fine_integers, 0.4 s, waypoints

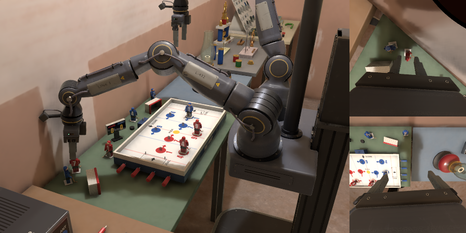R 509 -271 324, 0 0 -100, 7 -100 0, 110. L 648 371 83, 9 5 -99, 55 -83 0, 34. Base. Camera -45 1136 746, 34 -81 -47, -92 -38 0
50879,-27124,32350,31392,1112,-18,11000,64841,37100,8302,-29786,-8969,-1542,3426,0,0,0

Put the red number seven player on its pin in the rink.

50899,-27112,32340,31403,1088,-5,11000,64728,36960,5619,-29787,-8972,-1540,3426,1,4,3
